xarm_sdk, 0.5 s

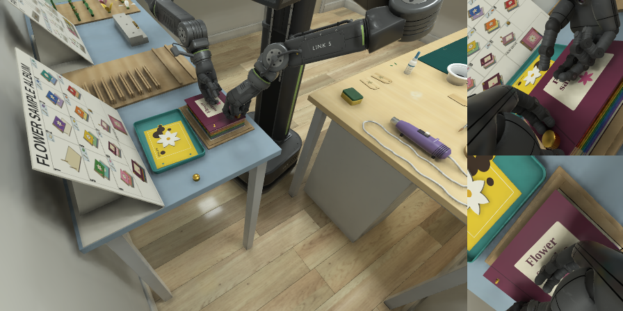R 450 164 885, 23 95 -22, -5 -21 -98, 18, tips 13 24 104, 20 55 105, 5 54 105, -8 34 56, -18 33 50. L 427 242 860, 0 -1 -100, -88 48 0, 26, tips 13 -20 105, 20 -58 106, 5 -59 105, -8 -33 55, -18 -33 50. Base. Camera 845 656 1368, -45 -46 -77, -72 69 1
right.set_servo_cartesian([449.7, 164.3, 885.5, -102.5, -0.2, -13.7])
right.set_gripper_position(185)
right.move_thumb(12.7, 24.3, 104.4)
right.move_index(19.6, 54.8, 105.4)
right.move_middle(5.1, 54.0, 104.8)
right.move_ring(-8.4, 34.0, 55.8)
right.move_little(-17.6, 33.2, 49.7)
left.set_servo_cartesian([427.4, 242.2, 859.9, 180.0, -0.5, -118.6])
left.set_gripper_position(279)
left.move_thumb(13.1, -19.8, 104.7)
left.move_index(20.1, -58.4, 105.6)
left.move_middle(5.0, -59.2, 105.4)
left.move_ring(-8.1, -33.5, 55.1)
left.move_little(-17.7, -32.7, 49.8)
base.move(0.0, 0.0, 0.0)

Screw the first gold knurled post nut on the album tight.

right.set_servo_cartesian([450.0, 163.5, 881.6, -102.1, -0.2, -13.8])
right.set_gripper_position(231)
right.move_thumb(12.8, 24.6, 104.4)
right.move_middle(5.0, 63.2, 106.8)
right.move_little(-17.9, 33.2, 49.5)
left.set_servo_cartesian([428.0, 241.9, 858.8, 179.7, -0.1, -75.3])
left.set_gripper_position(165)
left.move_thumb(12.6, -25.2, 104.7)
left.move_index(20.2, -51.6, 105.5)
left.move_middle(5.3, -53.7, 105.3)
left.move_ring(-8.1, -33.5, 54.6)
left.move_little(-17.5, -32.8, 49.9)
base.move(0.1, 0.0, 0.0)
